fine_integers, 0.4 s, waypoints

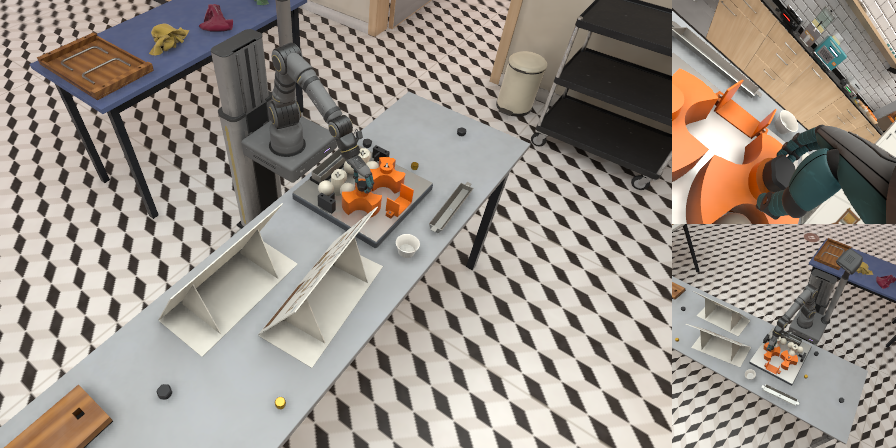R 505 -100 134, -1 0 -100, 98 -21 -1, 44, tips 13 11 105, 20 68 106, 5 68 105. Base. Camera 1196 -1126 1334, -41 52 -75, 78 62 1
50485,-9971,13366,-24392,-19739,129,4447,1325,1097,10454,1965,6803,10573,526,6803,10523,0,0,0

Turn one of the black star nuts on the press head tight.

50766,-10004,13566,-14870,-27628,74,4447,1315,1018,10452,2061,6754,10573,530,6780,10518,7,-20,0
